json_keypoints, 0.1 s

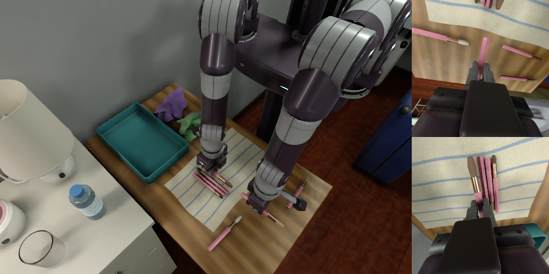R 395 -4 43, 0 -1 -100, 100 0 0, 15. L 406 195 74, -1 0 -100, -100 0 1, 14. Base. Camera 706 275 790, -43 -42 -80, -68 73 -2
{"right": {"points": [394.6, -2.9, 162.5, 377.4, -4.3, 42.5, 412.6, -4.2, 42.6]}, "left": {"points": [406.3, 195.1, 194.3, 388.5, 195.1, 74.4, 422.9, 195.2, 74.2]}, "base": [0.0, 0.0, 0.000]}

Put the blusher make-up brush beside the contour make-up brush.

{"right": {"points": [394.6, -3.0, 162.7, 378.3, -4.3, 42.7, 411.1, -4.2, 42.7]}, "left": {"points": [406.3, 194.8, 194.4, 389.5, 194.9, 74.4, 421.7, 195.0, 74.3]}, "base": [0.2, 0.1, 0.000]}
